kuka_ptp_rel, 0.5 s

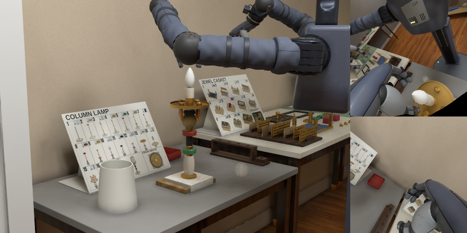R joints 122 58 -86 130 86 -99 82, 428 -215 473, 0 0 -100, 98 -22 0, 50, tips 15 14 124, 24 79 125, 6 79 125, -10 40 67, -21 39 60. L joints 93 30 -66 78 126 -109 -73, 484 121 447, 0 0 -100, 71 70 0, 50, tips 15 -14 124, 23 -79 126, 6 -79 125, -10 -40 66, -21 -39 60. Torso joints 730. Base. Camera -209 1562 560, 45 -87 -19, -89 -46 0

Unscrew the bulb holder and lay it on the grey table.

R: PTP_REL {A1 0.29, A2 -0.04, A3 0.19, A4 -0.32, A5 0.35, A6 -0.20, A7 -0.28}
R: GRIP(50.3)
L: PTP_REL {A1 13.78, A2 -7.14, A3 -26.89, A4 -7.12, A5 10.99, A6 -6.19, A7 -37.60}
L: GRIP(50.3)
SET_torso({t1 -3.0})
